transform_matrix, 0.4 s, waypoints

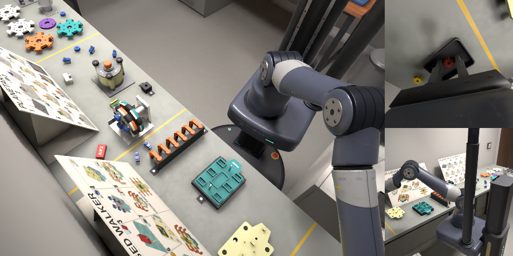R 529 380 888, 0 0 -100, -56 -83 0, 32. Base. Camera 744 86 1669, -47 -27 -84, -57 82 6
matrix: 0.829 -0.560 -0.002 0.529 -0.560 -0.829 -0.003 0.380 0.000 0.003 -1.000 0.888; gripper: 0.032
base: 0.000 0.000 0.000

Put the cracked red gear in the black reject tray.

matrix: 0.829 -0.560 -0.003 0.529 -0.560 -0.828 -0.004 0.379 0.000 0.005 -1.000 0.907; gripper: 0.072
